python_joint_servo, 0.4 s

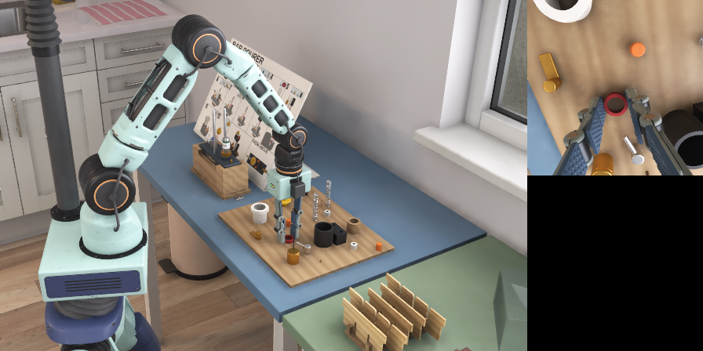R joints -14 32 7 113 -6 35 -89, 454 151 24, 1 0 -100, 92 40 1, 29. Torso joints 409. Base. Camera 188 -1323 1001, 12 87 -48, 99 -13 1
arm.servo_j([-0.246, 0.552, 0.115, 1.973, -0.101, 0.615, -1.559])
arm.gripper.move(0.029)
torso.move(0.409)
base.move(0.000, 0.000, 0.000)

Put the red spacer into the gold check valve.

arm.servo_j([-0.248, 0.516, 0.123, 1.971, -0.096, 0.654, -1.555])
arm.gripper.move(0.023)
